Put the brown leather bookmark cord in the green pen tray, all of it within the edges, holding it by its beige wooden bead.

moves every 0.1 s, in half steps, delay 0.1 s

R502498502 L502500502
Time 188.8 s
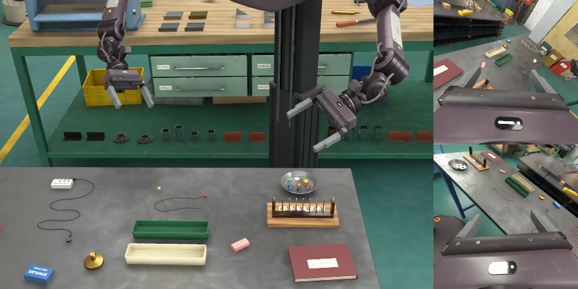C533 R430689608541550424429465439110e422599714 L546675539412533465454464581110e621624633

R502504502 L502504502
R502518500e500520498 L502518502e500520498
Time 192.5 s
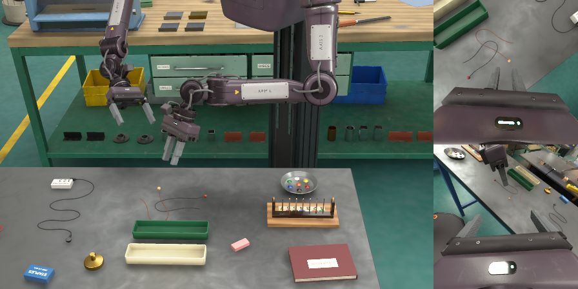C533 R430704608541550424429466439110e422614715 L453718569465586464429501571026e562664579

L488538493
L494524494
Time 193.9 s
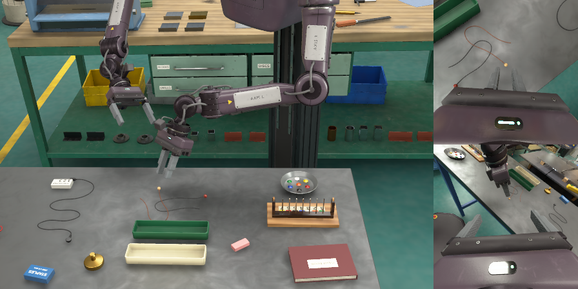C533 R430704608541550424429465439110e422614715 L450726567464586464430500571026e559664580

L487522483e479504515
L487526481
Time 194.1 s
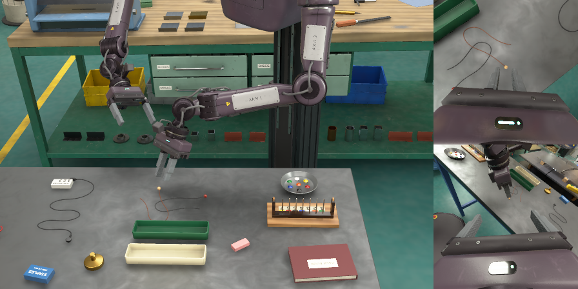C533 R430704608541550424429466439110e422614715 L448729565464586464430500571026e557665581

L491526485
L495522490
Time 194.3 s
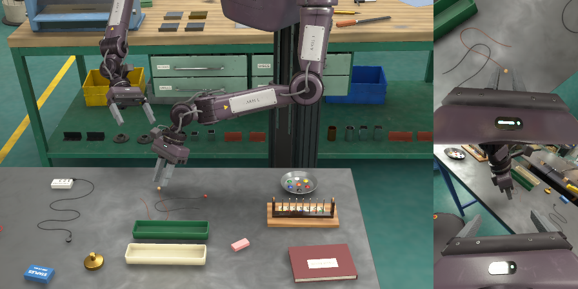C533 R430704608541550424429466439110e422614715 L447732563464586464430500571026e555665582

L498516494
L500510498
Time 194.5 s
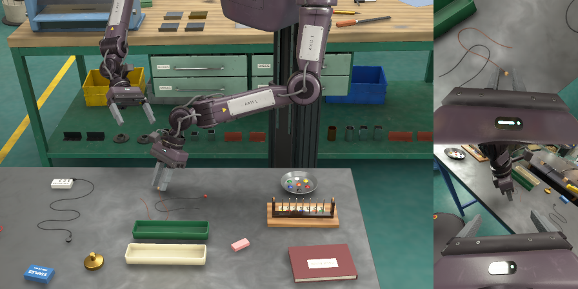C533 R430704608541550424429466439110e422614715 L446734563464586464430500571026e554665582

hold
hold
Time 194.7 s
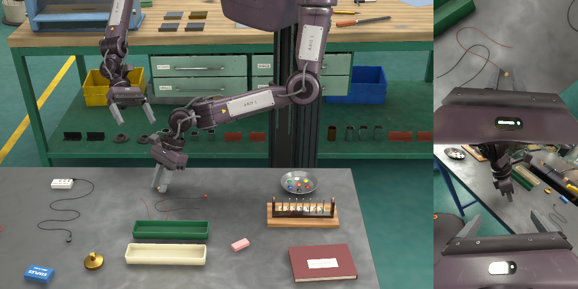C533 R430704608541550424429465439110e422614715 L446735563464586464430500571026e554665582

L504498500500500500474
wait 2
L502500498
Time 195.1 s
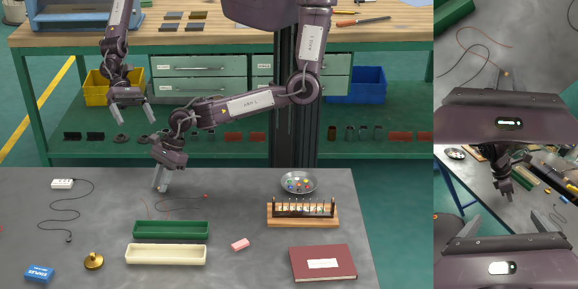C533 R430704608541550424429465439110e422614715 L446735563464586464430500571026e554665582

hold
hold
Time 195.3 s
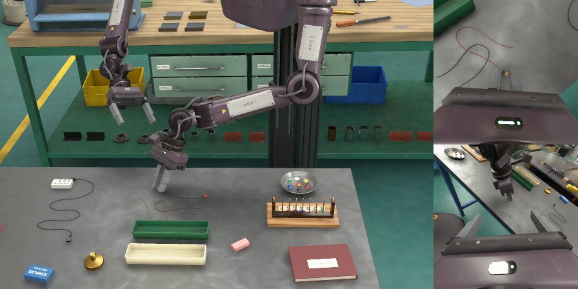C533 R430704608541550424429465439110e422614715 L446735563464586464430500571008e554665582

hold
hold
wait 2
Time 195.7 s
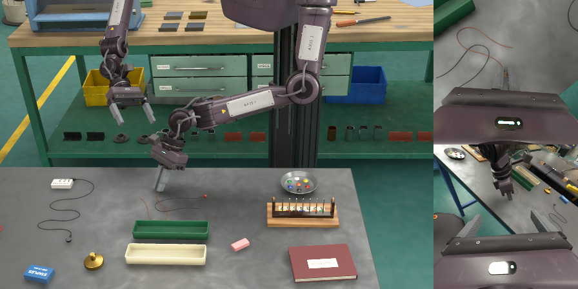C533 R430704608541550424429466439110e422614715 L446735563464586464430500571008e554665582

L504486498
L504470496
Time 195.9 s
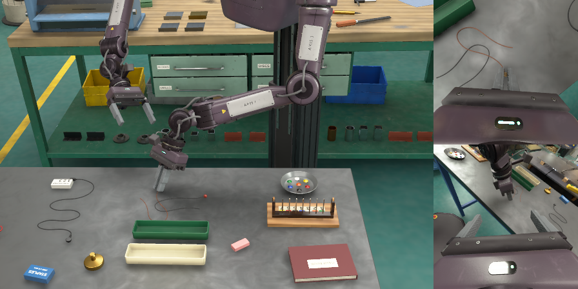C533 R430704608541550424429466439110e422614715 L446734562464586464430500571008e554665582

L504452494502498500500
L504436492
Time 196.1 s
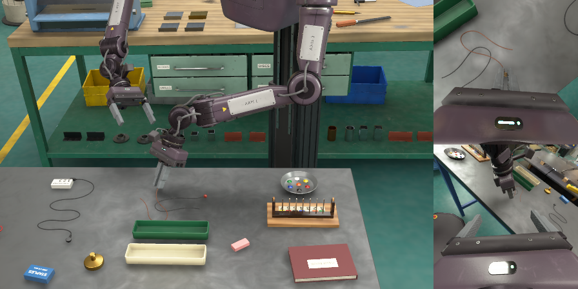C533 R430704608541550424429466439110e422614715 L447729562464586465429500571008e556665581

L505416488502496498500
L505404486502492498500
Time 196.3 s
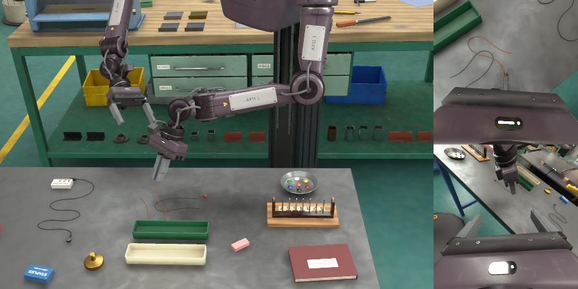C533 R430704608541550424429465439110e422614715 L447720561465587465428500570008e557664581

L505398486502490498500
L507396486504490496500
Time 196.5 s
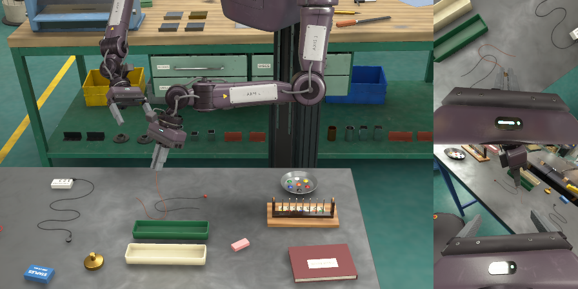C533 R430704608541550424429465439110e422614715 L447709559467587464426499567008e557664580

L507394486504490496500
L505396486504488496500
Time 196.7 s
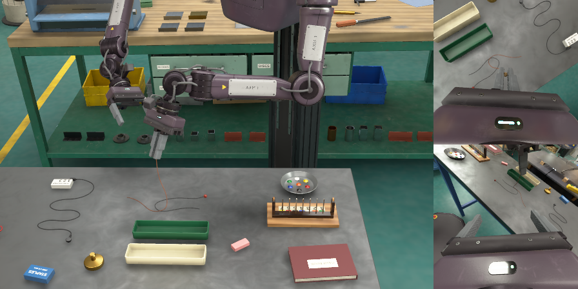C533 R430704608541550424429466439110e422614715 L448697558469588465423499564008e554664581

L505396484504488496500
L507396482504488496500
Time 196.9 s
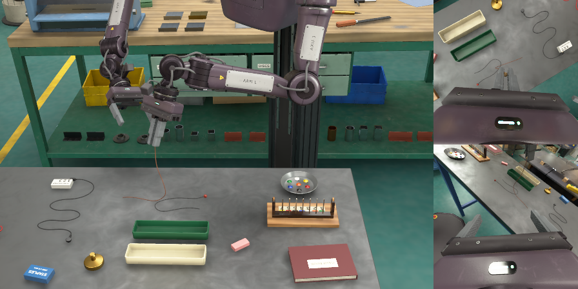C533 R430704608541550424429466439110e422614715 L448686556472589465421499561008e550664582

L509400477504490496500e452484493
L510402467504490496500e451480485
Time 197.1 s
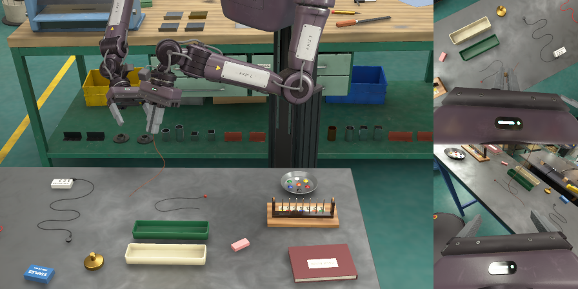C533 R430704608541550424429466439110e422614715 L449675553475590465418499558008e545662581

L515414453504488496500
L518428439504488498500
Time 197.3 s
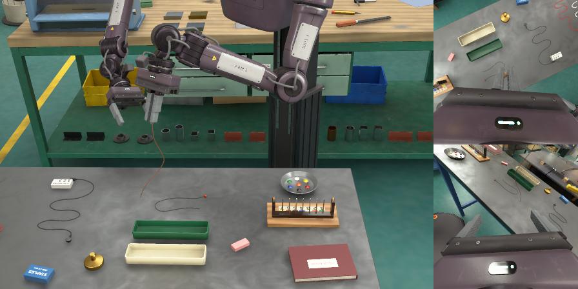C533 R430704608541550424429466439110e422614715 L450665549477591466416499554008e541660580

L521448425504490498500
L525462419504492496500
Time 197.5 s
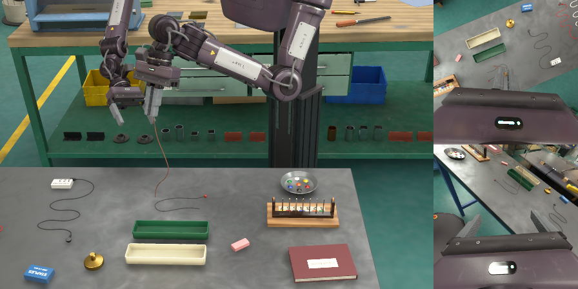C533 R430704608541550424429466439110e422614715 L452659540479592467414499551008e537658578

L525478417502492496500
L523490421502492498500
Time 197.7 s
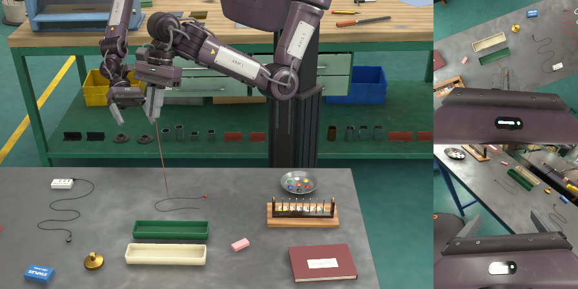C533 R430704608541550424429466439110e422614715 L455656531482593468412500548008e535656576

L520500431502494500500
L518504441500496500500
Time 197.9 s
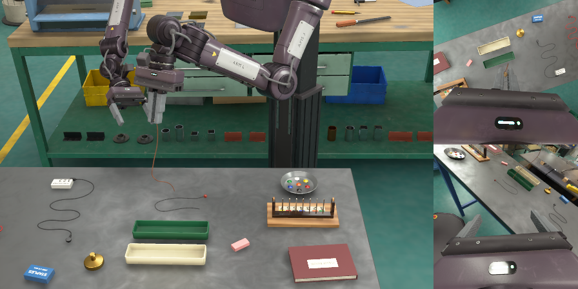C533 R430704608541550424429466439110e422614715 L456656523483593469411499546008e534655575

L517506455500496500500
L514504465
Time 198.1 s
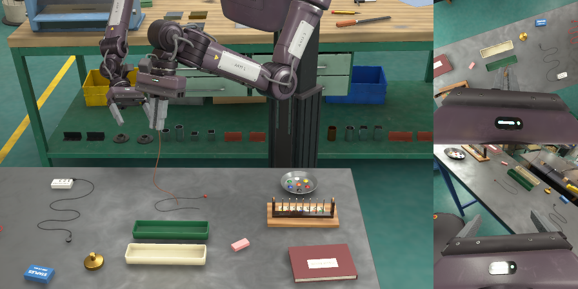C533 R430704608541550424429465439110e422614715 L458657518484593468411499545008e534654573

L510500475
L507500484
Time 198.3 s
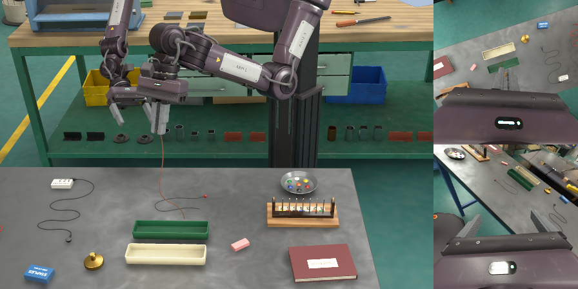C533 R430704608541550424429465439110e422614715 L459658515484593468410499544008e534654573

L504500492
hold
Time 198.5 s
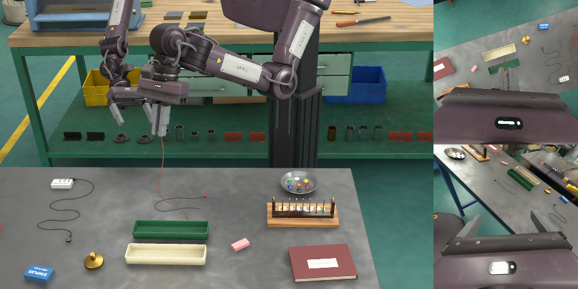C533 R430704608541550424429466439110e422614715 L459658514484593468410499544008e534654573

hold
hold
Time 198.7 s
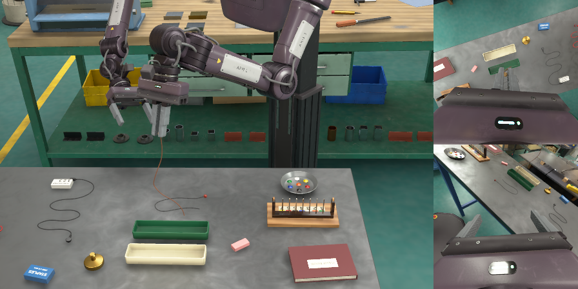C533 R430704608541550424429466439110e422614715 L459658514484593468410499544008e534654572

hold
hold
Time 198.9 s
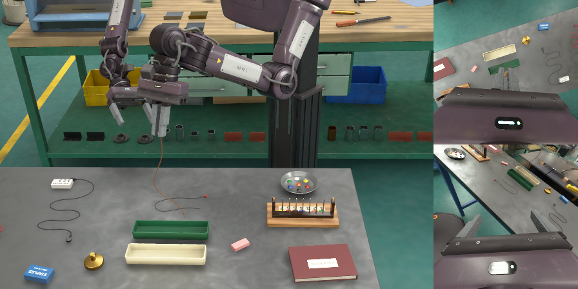C533 R430704608541550424429466439110e422614715 L459658514483593468410499544008e534654572

hold
hold
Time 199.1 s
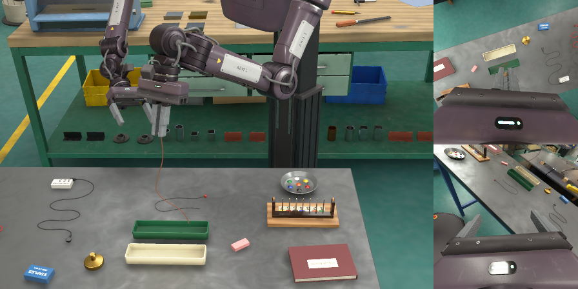C533 R430704608541550424429466439110e422614715 L459658514483593468410499544008e534654572

hold
hold
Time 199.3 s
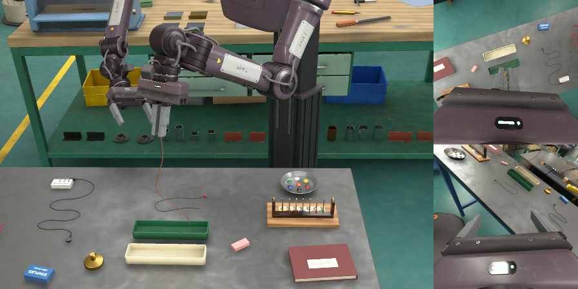C533 R430704608541550424429466439110e422614715 L459658514484593468410499544008e534654572

hold
hold
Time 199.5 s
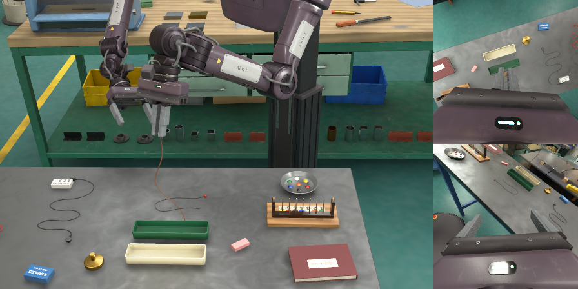C533 R430704608541550424429466439110e422614715 L459658514484593468410499544008e534654572

hold
hold
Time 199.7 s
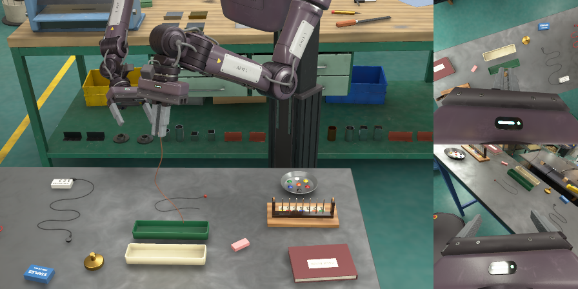C533 R430704608541550424429466439110e422614715 L459658514484593468410499544008e534654572

hold
hold
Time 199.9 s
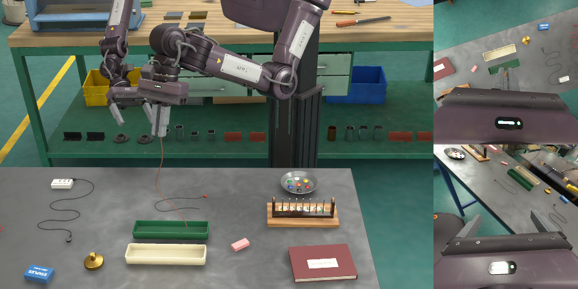C533 R430704608541550424429466439110e422614715 L459658514483593468410499544008e534654572

hold
hold
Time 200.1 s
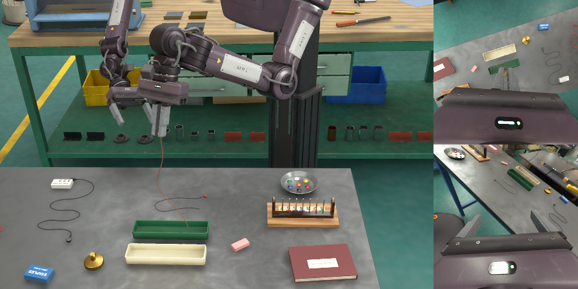C533 R430704608541550424429466439110e422614715 L459658514483593468410499544008e534654572

hold
hold
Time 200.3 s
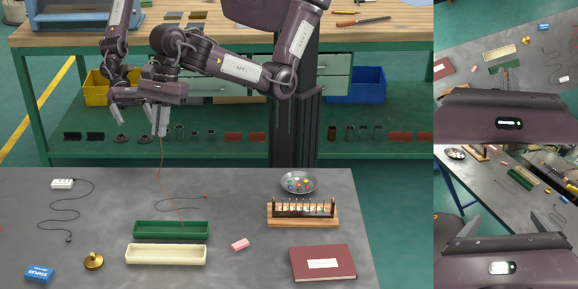C533 R430704608541550424429466439110e422614715 L459658514483593468410499544008e534654572

hold
hold
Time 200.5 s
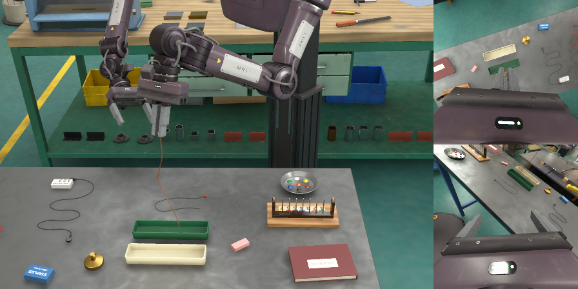C533 R430704608541550424429466439110e422614715 L459658514483593468410499544008e534654572

hold
hold
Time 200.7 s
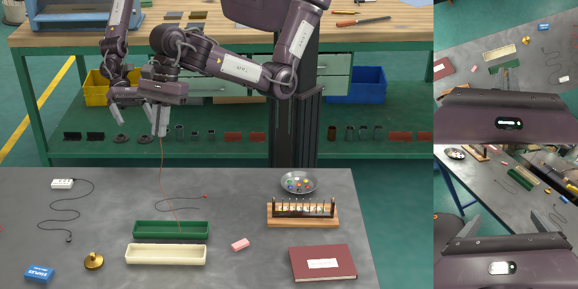C533 R430704608541550424429466439110e422614715 L459658514483593468410499544008e534654572

hold
hold
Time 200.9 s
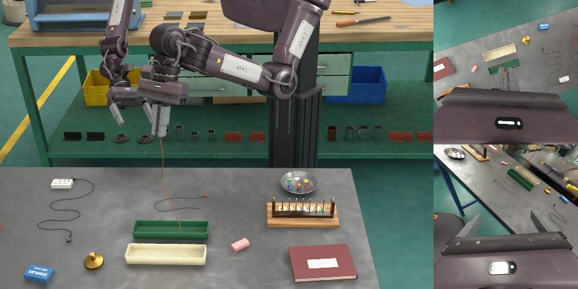C533 R430704608541550424429466439110e422614715 L459658514483593468410499544008e534654572

hold
hold
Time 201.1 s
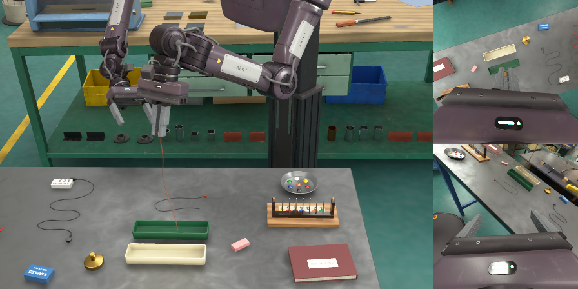C533 R430704608541550424429466439110e422614715 L459658514483593468410499544008e534654572

hold
hold
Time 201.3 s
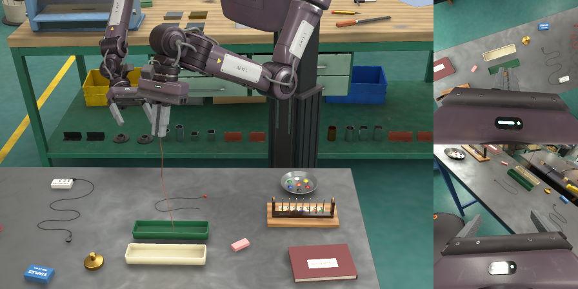C533 R430704608541550424429466439110e422614715 L459658514483593468410499544008e534654572

hold
hold
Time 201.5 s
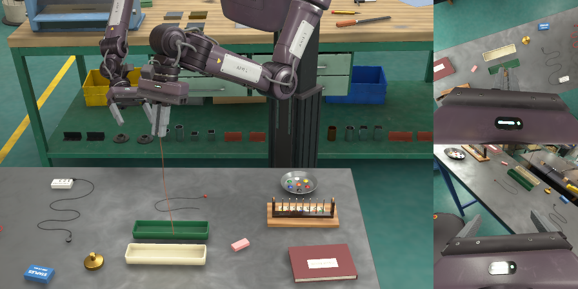C533 R430704608541550424429466439110e422614715 L459658514483593468410499544008e534654572

hold
hold
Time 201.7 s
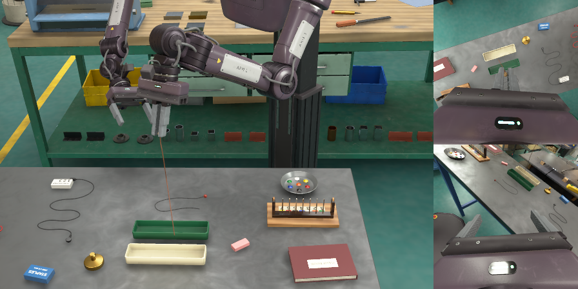C533 R430704608541550424429466439110e422614715 L459658514483593468410499544008e534654572

hold
hold
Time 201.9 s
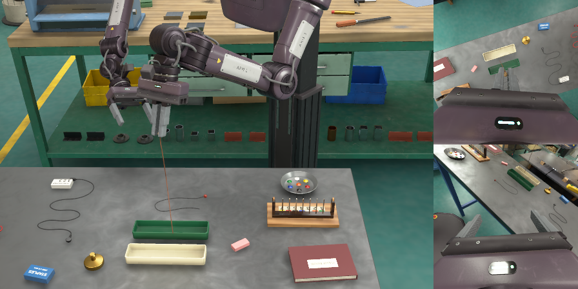C533 R430704608541550424429466439110e422614715 L459658514483593468410499544008e534654572

hold
hold
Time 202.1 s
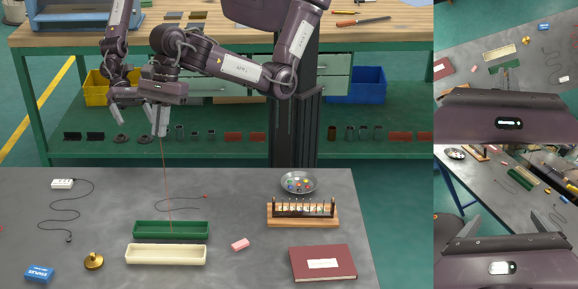C533 R430704608541550424429466439110e422614715 L459658514483593468410499544008e534654572

hold
hold
L506498504496502500500
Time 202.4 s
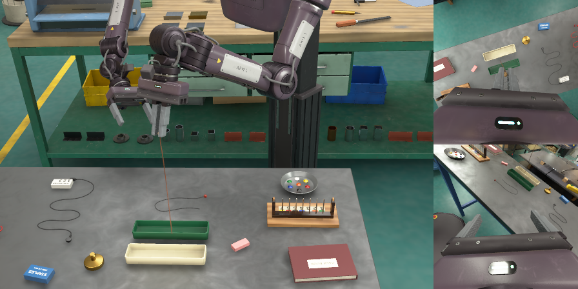C533 R430704608541550424429466439110e422614715 L459658514483593468410499544008e534654572

L511498509494502500500
L519500511496502502500
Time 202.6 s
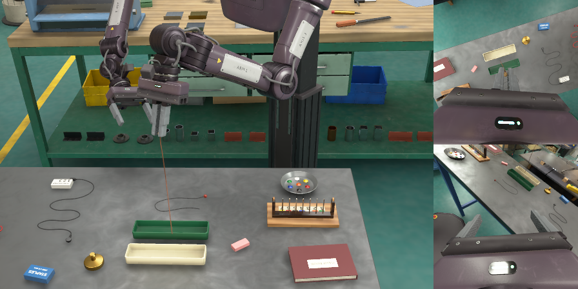C533 R430704608541550424429466439110e422614715 L459658515483593467411500545008e536655573

L523502515496502504500
L527504518496500504500
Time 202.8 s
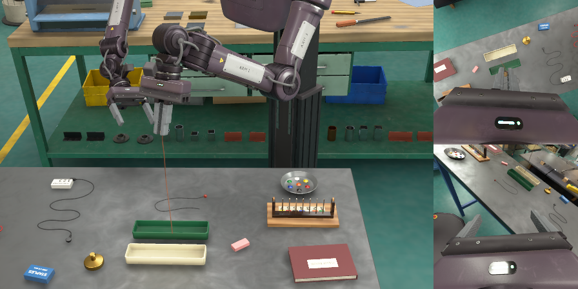C533 R430704608541550424429466439110e422614715 L461658516482592465411500546008e538657574

L527504520496500502500
L527506520496500502500
